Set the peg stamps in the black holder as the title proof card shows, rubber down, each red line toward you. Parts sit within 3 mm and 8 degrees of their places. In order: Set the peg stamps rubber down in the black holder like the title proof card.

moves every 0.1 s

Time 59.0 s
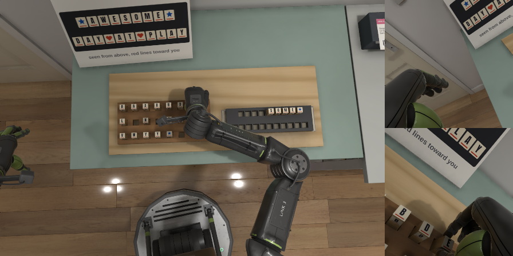C581 R499750309500600500497500600007t515530625i515561626m506544574r490540566l479539559e570716254 L386704263501600499521499402096t515512623i521394624m504394625r487393622l472396602e356696185

R501498499t501504499i501495498
R501492500t501509497i502489496m500500497r500500497l500500498
R501484500t501513495i502485494
R502471499t501514496i502487496m500500497r500500497l501500497
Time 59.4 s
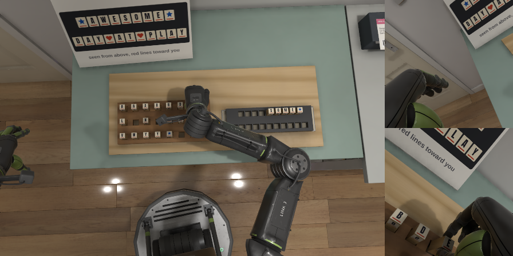C581 R499746309500600500497500600006t515531624i516559625m506544571r490540563l478539557e569715255 L386704263501600499521499402096t515512623i521394624m504394625r487393622l472396602e356696185

R506461499t501514496i502487496m500500497r500500497
R519462497m500500497r500500497l501501498e512480497
R535470496i502486495m500500497r500500497l500500498
R546483495
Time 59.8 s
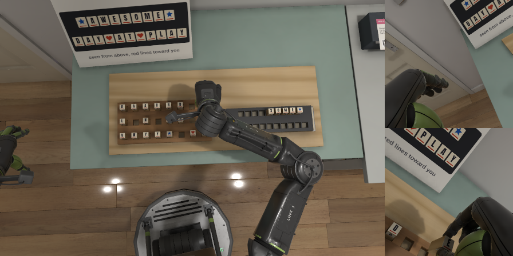C581 R510731308500600501497499600006t515531624i516559625m507544568r490540560l479540555e575708253 L386704263501600499521499402096t515512623i521394624m504394625r487393622l472396602e356696185

R551495494m500500497r500500497l500500498
R552499494
R552499494
R552500494m500500497r499501498l500501498
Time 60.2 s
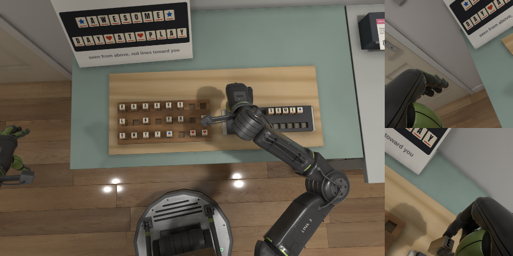C581 R533731305500600500497500600006t515531624i516559625m507544566r491540558l479540553e592708241 L386704263501600499521499402096t515512623i521394624m504394625r487393622l472396602e356696185

R552500494
R551504494
R549508494m500501499r500502499l500501499
R541516495
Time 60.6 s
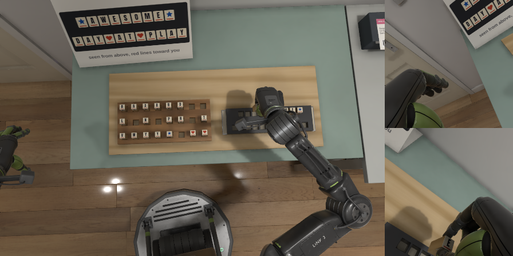C581 R555734303500600501497499600006t515531624i516559625m507545563r490542556l478541551e605707226 L386704263501600499521499402096t515512623i521394624m504394625r487393622l472396602e356696185

R529521496
R516519497
R506514498
R501507499
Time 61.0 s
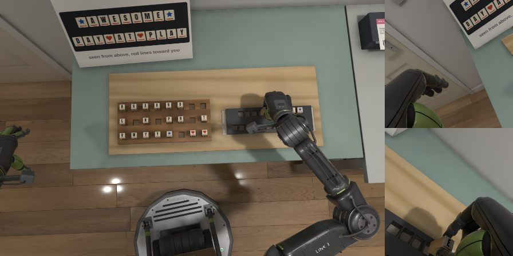C581 R561742302500600500496500600006t515531624i516559625m507545563r490543556l478542551e609707219 L386704263501600499521499402096t515512623i521394624m504394625r487393622l472396602e356696185

hold
R499499499
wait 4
R499499499
hold
hold
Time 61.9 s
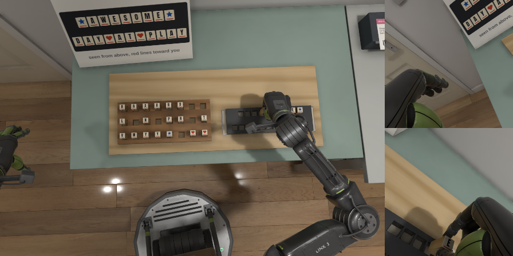C581 R560742302500600501497499600006t515531624i516559625m507545563r490543556l478542551e609707219 L386704263501600499521499402096t515512623i521394624m504394625r487393622l472396602e356696185

hold
R500500499
R500502500
R500504500
R500505499
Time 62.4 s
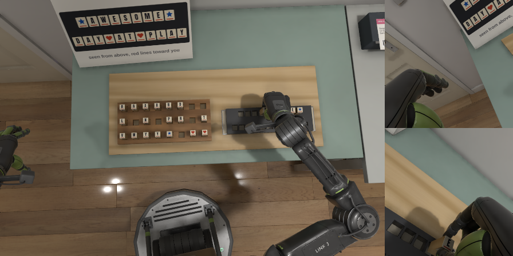C581 R560744302500600500497500600006t515531624i516559625m507545563r490543556l478542551e609708219 L386704263501600499521499402096t515512623i521394624m504394625r487393622l472396602e356696185

R500505499
R500504499
R500504499
R500504499
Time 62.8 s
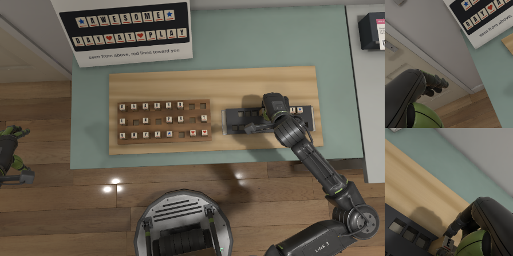C581 R560746302500600501497499600006t515531624i516559625m507545563r490543556l478542551e609708219 L386704263501600499521499402096t515512623i521394624m504394625r487393622l472396602e356696185

R500504499
R500504499
R500505499
R500504499
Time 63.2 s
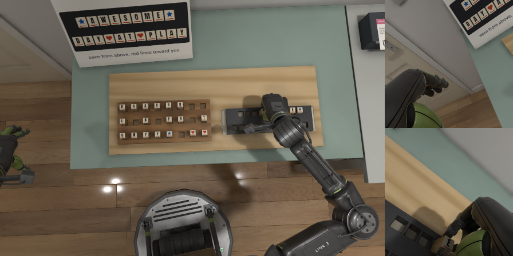C581 R561749302500600500497500600006t515531624i516559625m507545563r490543556l478542551e609708218 L386704263501600499521499402096t515512623i521394624m504394625r487393622l472396602e356696185

hold
R500500499
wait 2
Rt502509498i502490497
R500500499t500503499i500497499
Rt500499500i500501500
Rt500497500i500503500
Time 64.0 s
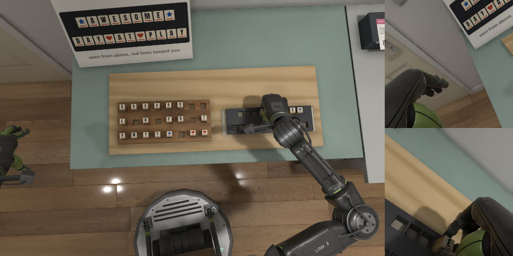C581 R561749302500600501497499600008t515530624i516560626m507545563r490543556l478542551e609709218 L386704263501600499521499402096t515512623i521394624m504394625r487393622l472396602e356696185

R500499499t500495500i499506500m500500501
R500496500t500490500i499512499m500501504r500498503l500499501
R499489499t500494500i499509500m500499506r500498506l501498505
R496483498t500498500i500505500m500497506r500499505l500498504e499495503
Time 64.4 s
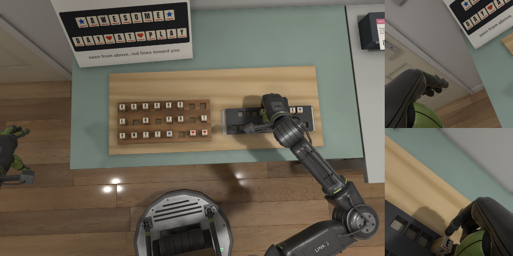C581 R561747302500600500497500600021t515522624i515570625m507545566r490541559l478541552e609708218 L386704263501600499521499402096t515512623i521394624m504394625r487393622l472396602e356696185

R482481496m499498507r500500503l501499506e496496509
R467483494m499499504r500500502
R456489492m500501503r500500502l501500504
R450495490m500501502r500500502l500500502
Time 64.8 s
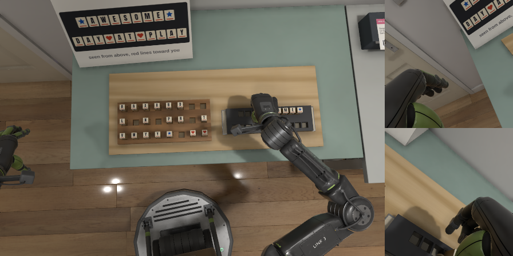C581 R548741300500600500497500600019t515523624i515571625m506543572r490541563l479539558e605708226 L386704263501600499521499402096t515512623i521394624m504394625r487393622l472396602e356696185

R449498489r500500502
R449498489r500500502
R449499490
R448499490r500500502e466503532
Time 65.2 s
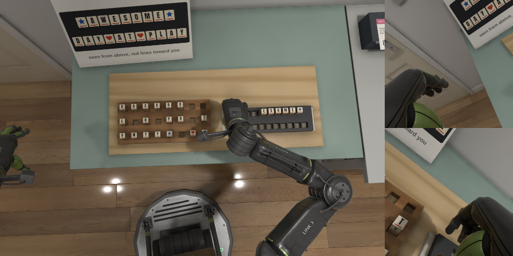C581 R525741296500600500497500600020t515523624i515571625m506544574r490541565l478539559e593712239 L386704263501600499521499402096t515512623i521394624m504394625r487393622l472396602e356696185

R448498489e462502531
R449498489e459502529
R450499490e458501526
R450499489
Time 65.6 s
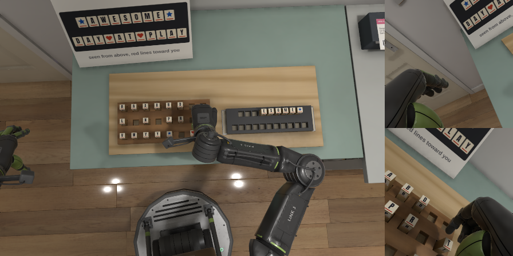C581 R502741292500600500497500600020t515523624i515571625m506544574r490541566l478539559e575712252 L386704263501600499521499402096t515512623i521394624m504394625r487393622l472396602e356696185

R450499489
R449499490
R450499490
R450499489e450496510
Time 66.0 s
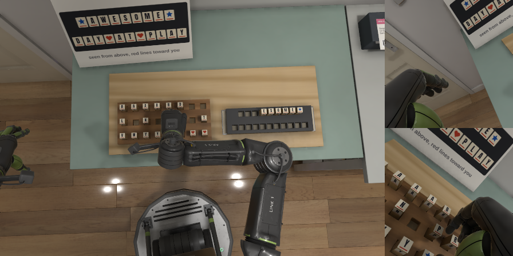C581 R479741287500600500497500600020t515523624i515571625m506544574r490541566l478539559e553713260 L386704263501600499521499402096t515512623i521394624m504394625r487393622l472396602e356696185

R450499489e451488507
R451499490e454482504
R456502491e459481501
R464505492e467485499
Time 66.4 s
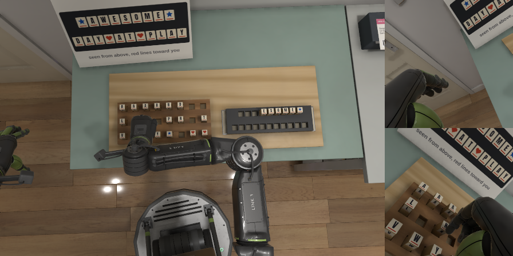C581 R457741283500600500497500600020t515523624i515571625m506544574r490541566l478539559e533706262 L386705263501600499521499402096t515512623i521394624m504394625r487393622l472396602e356696185

R477507495e478495498
R489508497e487505498
R497505498e495506499
R500501499e499501500
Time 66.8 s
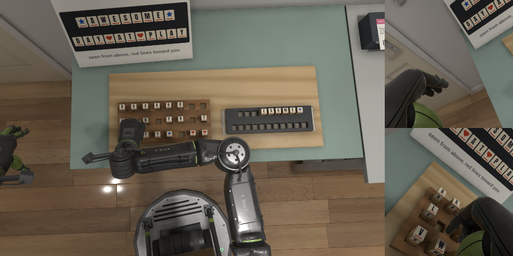C581 R450745282500600500497500600020t515523624i515571625m506544574r490541566l478539559e527706261 L386704263501600499521499402096t515512623i521394624m504394625r487393622l472396602e356696185

Re499499500
hold
hold
hold
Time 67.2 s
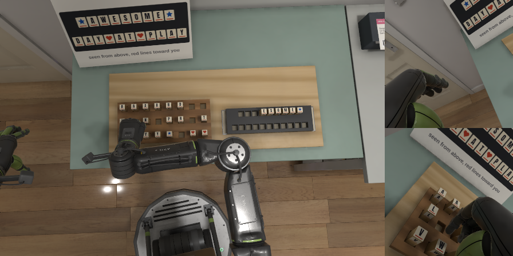C581 R449745282500600500497500600020t515523624i515571625m506544574r490541566l478539559e527706261 L386704263501600499521499402096t515512623i521394624m504394625r487393622l472396602e356696185

hold
R502499500
R503499500
hold
hold
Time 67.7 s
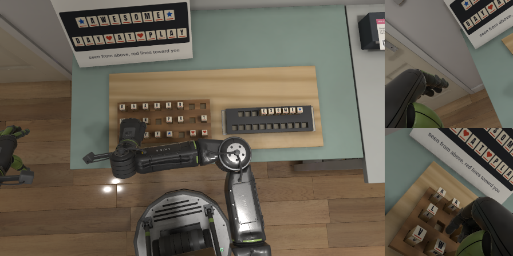C581 R450745282500600500497500600020t515523624i515571625m506544574r490541566l478539559e527706261 L386704263501600499521499402096t515512623i521394624m504394625r487393622l472396602e356696185

hold
R501505499t500504500i500495500
R500511499
R501513499t500504500i500495500
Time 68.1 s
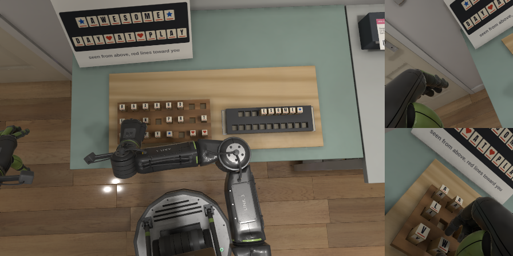C581 R450748282500600500497500600014t515526624i515567626m506544574r490541566l478539559e527707261 L386704263501600499521499402096t515512623i521394624m504394625r487393622l472396602e356696185

R501510499t500503500i500495500
R501505499t500503500i500495500
Rt500503500i500494500
Rt500504500i500494500
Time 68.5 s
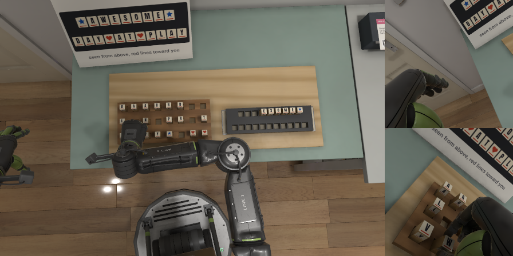C581 R450751282500600500497500600008t515530624i515562626m506544574r490541566l478539559e527709261 L386704263501600499521499402096t515512623i521394624m504394625r487393622l472396602e356696185

R501497499i501494500
R501492500t500501500i500498499
R501484500t500506498i501493497m500500499r500500499l500500499
R502471499t501512497i502489496m500500497r500500497l500500497
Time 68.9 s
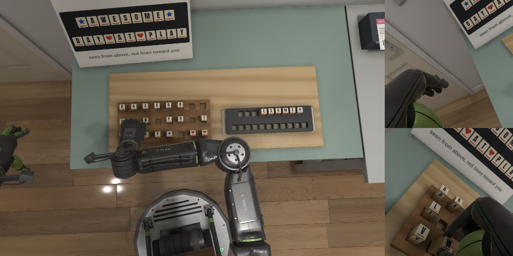C581 R450746282500600500497500600007t515530624i516559625m506544574r490541566l478539559e527708261 L386705263501600499521499402096t515512623i521394624m504394625r487393622l472396602e356696185

R506461500t501515495i502486495l501500497e502471501 Le500500500
R520463503m500500497r500500497e518468502
R535470506m500500497r500500497l501501498e532478502
R545483508t502514496m500500497l501501498e541492501
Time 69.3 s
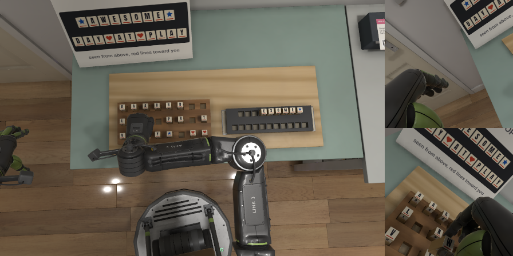C581 R460731284500600500497500600006t515531624i516559625m506544570r490541562l479540556e535696262 L386704263501600499521499402096t515512623i521394624m504394625r487393622l472396602e356695185

R549494509m500500497r500500497l500500498e545499498
R551498509m500500497r500500497l500500498
R551499509
R550498509m500500497r500501497l500501498
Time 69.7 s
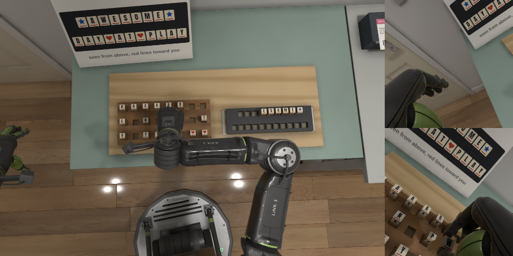C581 R483731288499600500497500600006t515531624i516559625m506544567r490541559l479540553e556697260 L386704263501600500521499402096t515512623i521394624m504394625r487393622l472396602e356696185

R551500509
R551500509m500500497l500501498e546502482
R551499509r499501498e544500479
R550499509
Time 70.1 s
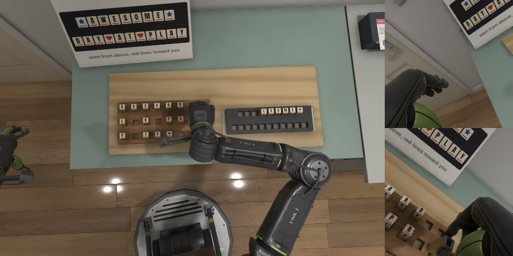C581 R505731292500600500497500600006t515531624i516559625m506544564r490542556l478541551e577699252 L386704263501600499521499402096t515512623i521394624m504394625r487393622l472396602e356696185

R551499509
R551500509
R551499509
R551499509
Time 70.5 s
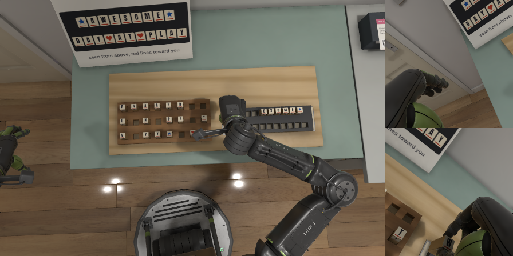C581 R527731297500600500496500600006t515531624i516559625m506544563r490542556l478541551e593701240 L386704263501600499521499402096t515512623i521394624m504394625r487393622l472396602e356696185

R550500509
R549503509
R548508509
R539515507
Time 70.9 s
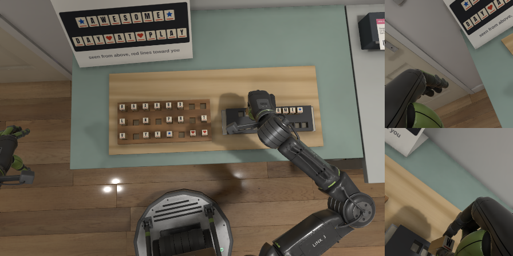C581 R549734301500600500497500600006t515531624i516559625m506544563r490542556l478541551e604703227 L386704263501600499521499402096t515512623i521394624m504394625r487393622l472396602e356696185

R529521504
R516519502
R506514500
R501507499
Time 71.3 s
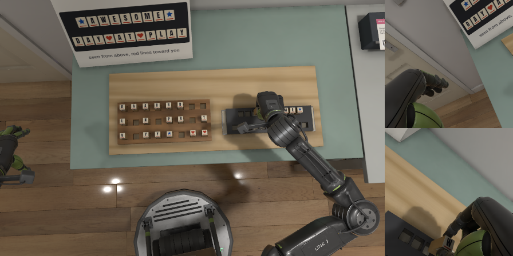C581 R555742302500600500497500600006t515531624i516559625m506544563r490542556l478541551e607704222 L386704263501600499521499402096t515512623i521394624m504394625r487393622l472396602e356696185

hold
hold
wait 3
R498499499
hold
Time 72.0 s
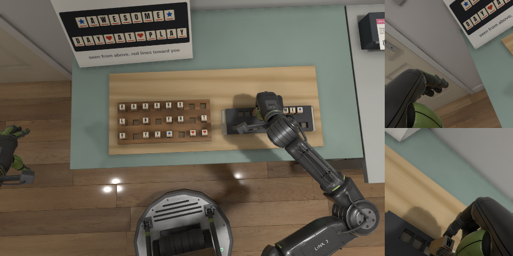C581 R554742302500600500497500600006t515531624i516559625m506544563r490542556l478541551e607705222 L386704263501600499521499402096t515512623i521394624m504394625r487393622l472396602e356696185

hold
hold
R500500499
R500502499
R500504499
